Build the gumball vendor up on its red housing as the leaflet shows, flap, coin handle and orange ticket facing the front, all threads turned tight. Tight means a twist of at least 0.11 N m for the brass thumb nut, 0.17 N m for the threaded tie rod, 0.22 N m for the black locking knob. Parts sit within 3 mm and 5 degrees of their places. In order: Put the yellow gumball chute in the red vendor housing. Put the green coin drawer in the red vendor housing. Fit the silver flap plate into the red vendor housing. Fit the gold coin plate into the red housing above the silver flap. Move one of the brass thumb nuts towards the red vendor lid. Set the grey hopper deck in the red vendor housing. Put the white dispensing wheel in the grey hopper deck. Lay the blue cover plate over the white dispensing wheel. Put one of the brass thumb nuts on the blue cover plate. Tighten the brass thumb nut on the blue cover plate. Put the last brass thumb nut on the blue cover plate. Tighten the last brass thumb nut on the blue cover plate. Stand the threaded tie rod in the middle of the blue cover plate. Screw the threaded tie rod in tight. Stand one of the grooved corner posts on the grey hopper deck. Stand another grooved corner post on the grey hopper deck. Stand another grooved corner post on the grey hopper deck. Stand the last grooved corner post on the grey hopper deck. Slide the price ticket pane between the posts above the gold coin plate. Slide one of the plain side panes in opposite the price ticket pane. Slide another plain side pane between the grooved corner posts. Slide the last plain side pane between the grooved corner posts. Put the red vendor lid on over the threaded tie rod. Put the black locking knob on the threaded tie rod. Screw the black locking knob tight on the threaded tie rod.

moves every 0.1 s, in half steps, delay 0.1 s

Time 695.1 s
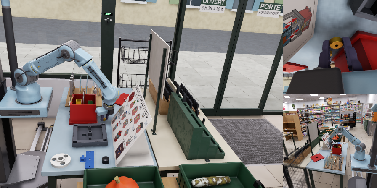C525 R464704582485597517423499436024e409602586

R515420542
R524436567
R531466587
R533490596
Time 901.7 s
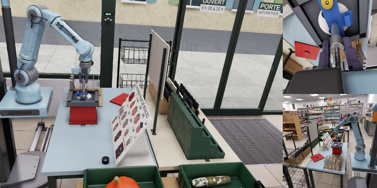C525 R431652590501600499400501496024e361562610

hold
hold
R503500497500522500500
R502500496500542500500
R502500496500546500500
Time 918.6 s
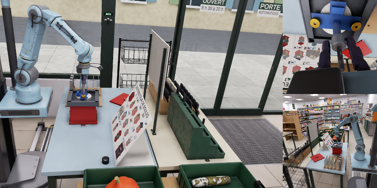C525 R430652586501600499450501586031e362563611

R508500512497398500500
R506500513500400500500
R504500510500420500500
R501500507498442501500
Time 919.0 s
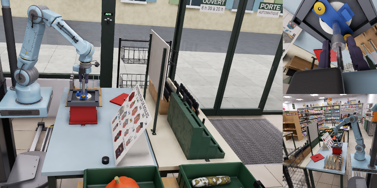C525 R431652589502600499405502530031e362563610

R497498505498468501500
R496500501500490500469
hold
hold
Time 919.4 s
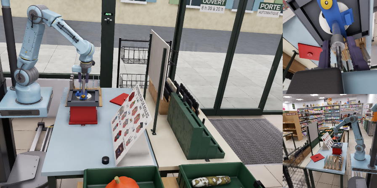C525 R431652590501600499400501503025e361562610

hold
hold
hold
R502500499500522500500
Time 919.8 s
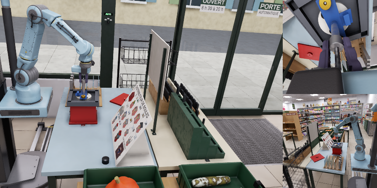C525 R431652590501600499400501503024e361562610

R502500496500544500500
R502500496502548499500
R500500494502542499500
R500500497502534499500
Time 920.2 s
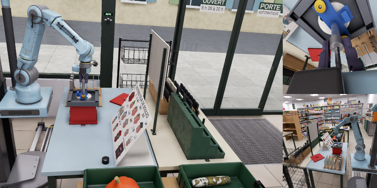C525 R431652589501600499406501533024e362563611

R500500497500528500500
R500500497499518498500
R502500499
hold
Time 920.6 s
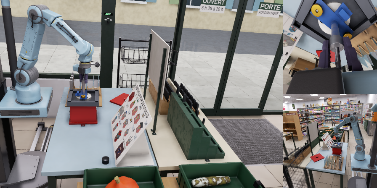C525 R430652588501600499411501546024e362563611

hold
R502500499502514499500
R502500499502526499500
R502500499500522500500
hold
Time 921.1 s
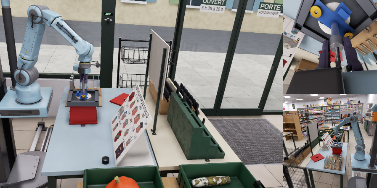C525 R430652588501600499417501555024e362563611

hold
R500500497499514498500
R500500497499528498500
R500500497500522497500
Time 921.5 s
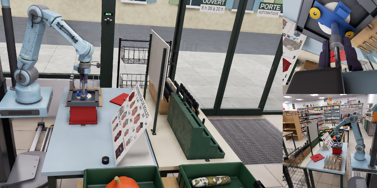C525 R430652588501600499420501560024e362563611

hold
hold
R500500497500514500500
R499500496500526500500
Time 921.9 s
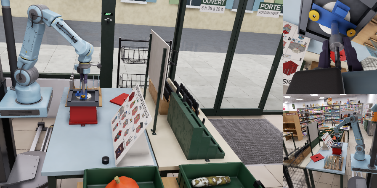C525 R430652588501600499427501568024e362563612

R500500497500520500500
hold
hold
R500500497499518498500
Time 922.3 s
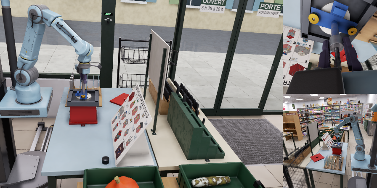C525 R430652587501600499434501576024e362563612

R500500497499530498500
R500500497500522500500
hold
hold
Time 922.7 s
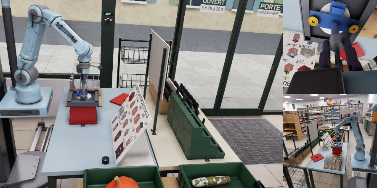C525 R429652587500600499446501584024e362563612

R500500497499514498500
R499500496499526498500
R500500497499520498500
R500500497
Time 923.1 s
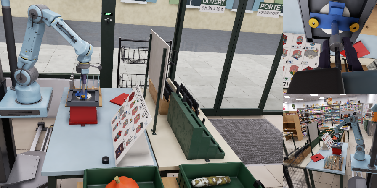C525 R429652587501600499455502590024e361562612

hold
hold
R502500496500502500510
R503500492500498500507
